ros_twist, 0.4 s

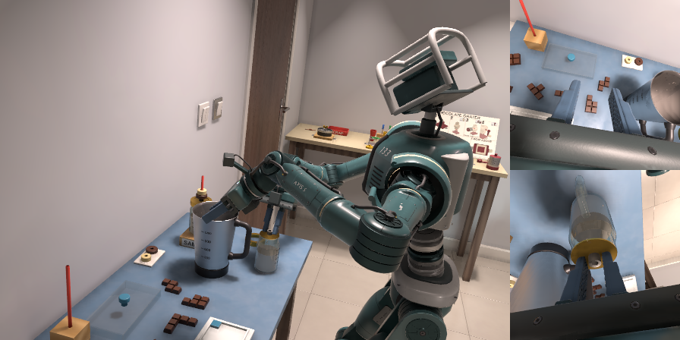R 409 57 136, 5 41 -91, -99 12 0, 21. L 481 354 292, 72 1 -70, 5 -100 3, 40. Base. Camera 108 1249 745, 28 -90 -33, -94 -33 10

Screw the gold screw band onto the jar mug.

right_twist: {linear: {x: -0.014, y: -0.062, z: 0.054}, angular: {x: 0.00, y: 0.00, z: 0.00}}
right_gripper: {position: 0.030}
left_twist: {linear: {x: 0.003, y: -0.201, z: -0.015}, angular: {x: -0.66, y: 0.31, z: 0.73}}
left_gripper: {position: 0.050}
cmd_vel: {linear: {x: 0.000, y: 0.000}, angular: {z: 0.000}}
